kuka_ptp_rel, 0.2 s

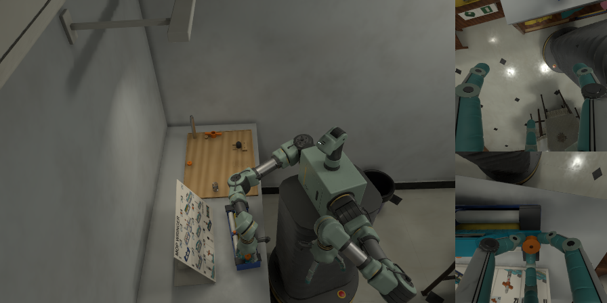R joints 77 -4 -76 83 -151 128 168, 455 111 87, 0 0 -100, 63 77 0, 24, tips 0 -19 146, 18 10 146, -18 10 146. L joints 153 76 -109 130 -108 146 -89, 254 361 329, 0 0 -100, 0 -100 0, 142, tips 0 82 147, 71 -41 147, -71 -41 147. Torso joints 301. Base. Camera 718 919 1624, -18 -68 -71, -95 30 -6

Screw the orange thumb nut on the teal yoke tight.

R: PTP_REL {A1 0.07, A2 0.16, A3 -0.15, A4 0.32, A5 0.24, A6 -0.67, A7 -1.26}
R: GRIP(8.7)
R: SET_thumb({thumb_x 0.0, thumb_y -5.8, thumb_z 2.2})
R: SET_index({index_x 6.5, index_y 3.2, index_z 2.4})
R: SET_middle({middle_x -8.0, middle_y 5.7, middle_z 5.1})
